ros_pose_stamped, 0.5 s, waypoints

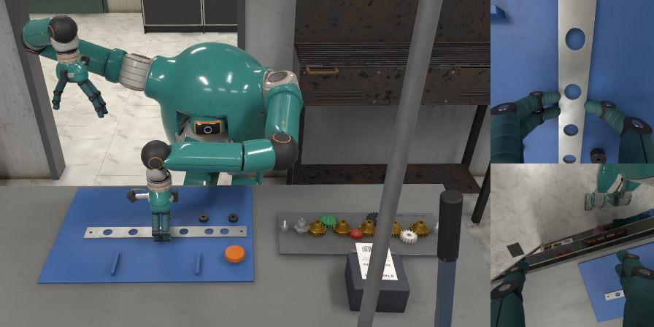R 300 -319 211, 0 0 -100, 0 100 0, 126, tips 0 -75 146, 12 74 147, -12 74 147. L 533 21 15, 1 0 -100, -97 -25 -1, 32, tips 0 25 135, 12 -24 136, -12 -23 136. Base. Camera 1439 471 902, -80 -21 -56, -25 97 0
right_pose: {position: {x: 0.2998, y: -0.3191, z: 0.2107}, orientation: {x: 0.000, y: 1.000, z: -0.001, w: 0.002}}
right_gripper: {position: 0.1261}
right_thumb: {thumb_x: 0.0000, thumb_y: -0.0749, thumb_z: 0.1456}
right_index: {index_x: 0.0115, index_y: 0.0737, index_z: 0.1467}
right_middle: {middle_x: -0.0115, middle_y: 0.0737, middle_z: 0.1467}
left_pose: {position: {x: 0.5328, y: 0.0214, z: 0.0147}, orientation: {x: -0.791, y: 0.612, z: -0.005, w: 0.004}}
left_gripper: {position: 0.0316}
left_thumb: {thumb_x: 0.0000, thumb_y: 0.0251, thumb_z: 0.1350}
left_index: {index_x: 0.0115, index_y: -0.0236, index_z: 0.1355}
left_middle: {middle_x: -0.0115, middle_y: -0.0235, middle_z: 0.1356}
base: {forward: 0.0000, left: 0.0000, turn_left: 0.000}

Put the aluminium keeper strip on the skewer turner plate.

right_pose: {position: {x: 0.3008, y: -0.3192, z: 0.2108}, orientation: {x: 0.000, y: 1.000, z: -0.001, w: 0.002}}
right_index: {index_x: 0.0115, index_y: 0.0736, index_z: 0.1468}
right_middle: {middle_x: -0.0115, middle_y: 0.0736, middle_z: 0.1468}
left_pose: {position: {x: 0.5336, y: 0.0216, z: 0.0264}, orientation: {x: -0.791, y: 0.612, z: -0.003, w: 0.001}}
left_gripper: {position: 0.0159}
left_thumb: {thumb_x: 0.0000, thumb_y: 0.0132, thumb_z: 0.1319}
left_index: {index_x: 0.0115, index_y: -0.0140, index_z: 0.1327}
left_middle: {middle_x: -0.0115, middle_y: -0.0129, middle_z: 0.1328}
